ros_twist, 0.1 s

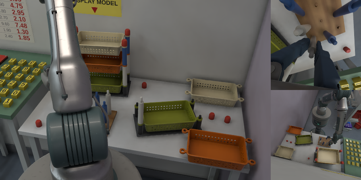R 448 362 88, 0 0 -100, -90 43 0, 19. Base. Camera -328 -318 849, 73 35 -59, 45 -89 1

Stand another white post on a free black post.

twist: {linear: {x: 0.005, y: 0.002, z: 0.102}, angular: {x: 0.00, y: 0.00, z: 0.00}}
gripper: {position: 0.010}
cmd_vel: {linear: {x: 0.000, y: 0.000}, angular: {z: 0.00}}
